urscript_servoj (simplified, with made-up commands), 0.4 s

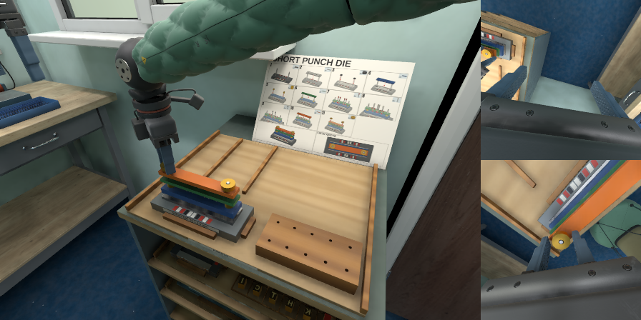R joints 123 11 -112 103 -60 70 117, 655 153 127, 0 0 -100, -61 -79 0, 38. L joints -8 128 26 114 130 -87 35, 590 404 324, 0 0 -100, 0 100 0, 110. Torso joints 474. Base. Camera 309 -170 431, 76 32 -56, 37 -93 -3
right: servoj([2.1552, 0.1981, -1.9625, 1.7894, -1.0393, 1.2265, 2.0444])
right: rq_move(167)
left: servoj([-0.1402, 2.2324, 0.4509, 1.9899, 2.2648, -1.5156, 0.6031])
left: rq_move(0)
set_torso([0.474])
set_base([0.000, 0.000, 0.0000])

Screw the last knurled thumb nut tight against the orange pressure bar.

right: servoj([2.0498, 0.2326, -1.8446, 1.7898, -1.1441, 1.3309, 1.2570])
left: servoj([-0.1392, 2.2315, 0.4506, 1.9902, 2.2647, -1.5162, 0.6029])
set_base([0.000, 0.000, 0.0001])
